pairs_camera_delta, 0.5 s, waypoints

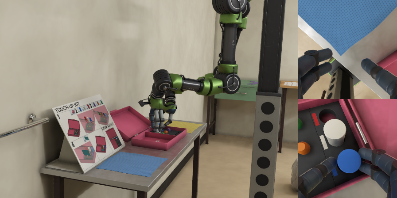R 67 154 2149, -49 85 -21, -74 -27 61, 31, tips 0 -24 145, 12 25 147, -12 23 147. L 30 128 1668, -2 98 17, -34 -17 92, 42, tips 0 29 145, 12 -30 146, -12 -30 146. Base. Camera 1418, 2 -99 -17

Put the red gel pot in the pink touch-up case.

R: position x=+1 y=-23 z=-4 grip=+2 thumb thumb_x=+0 thumb_y=-1 thumb_z=+0 index index_x=+0 index_y=-1 index_z=+0 middle middle_x=+0 middle_y=+1 middle_z=+0 | L: position x=-4 y=+0 z=+10 rotation rx=-6.8 ry=+12.1 rz=+5.8 grip=-16 thumb thumb_x=+0 thumb_y=-11 thumb_z=-2 index index_x=+0 index_y=+9 index_z=-1 middle middle_x=+0 middle_y=+9 middle_z=-1
